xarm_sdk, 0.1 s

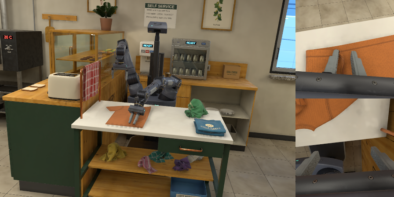R 343 -263 1013, 0 0 -100, 0 -100 0, 110. L 818 -46 803, 66 -19 -73, -27 -96 1, 25. Base. Camera 2495 270 1452, -96 -12 -27, -14 99 6
right.set_servo_cartesian([342.6, -263.1, 1012.8, -179.9, -0.1, 0.0])
right.set_gripper_position(850)
left.set_servo_cartesian([818.4, -45.8, 802.5, 179.6, -43.1, -15.2])
left.set_gripper_position(194)
base.move(0.0, 0.0, 0.0)

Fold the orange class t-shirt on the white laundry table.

right.set_servo_cartesian([342.5, -263.2, 1012.8, -179.9, -0.1, 0.0])
left.set_servo_cartesian([814.6, -56.3, 808.6, 179.6, -42.8, -15.5])
base.move(0.1, -0.1, 0.0)
